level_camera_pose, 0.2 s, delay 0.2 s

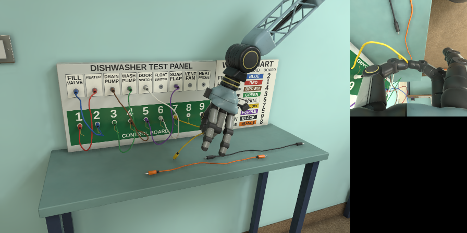R 113 335 749, -36 93 -9, 18 -3 -98, 0, tips 0 -11 157, 30 94 177, 0 6 159, -30 94 177. Camera 450, 1 34 94, 100 -3 0
R528584437464593491518497402000t500500500i500500500m500500500r500500500

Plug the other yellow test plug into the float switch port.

R539591448466593487526496404000t500511494m500482488r500498500
